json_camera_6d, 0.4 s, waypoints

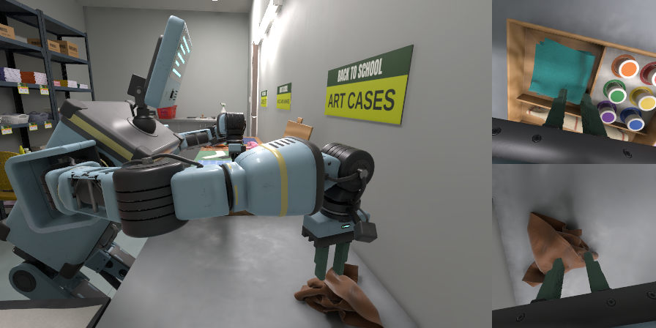R 160 203 491, -3 96 28, -93 8 -35, 32. L -46 39 1034, 0 99 11, -7 -11 99, 22. Base. Camera 398, 2 -97 -23
{"right": {"position": [0.160, 0.203, 0.491], "rotation": [0.359, 0.272, -0.893, -0.933, 0.078, -0.351], "gripper": 0.032}, "left": {"position": [-0.046, 0.039, 1.034], "rotation": [-0.998, 0.007, -0.070, -0.070, -0.107, 0.992], "gripper": 0.022}, "base": [0.000, 0.000, 0.000]}

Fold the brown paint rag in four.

{"right": {"position": [0.157, 0.229, 0.498], "rotation": [0.368, 0.271, -0.889, -0.929, 0.081, -0.360], "gripper": 0.032}, "left": {"position": [-0.046, 0.039, 1.034], "rotation": [-0.998, 0.007, -0.070, -0.070, -0.107, 0.992], "gripper": 0.022}, "base": [0.000, 0.000, 0.000]}
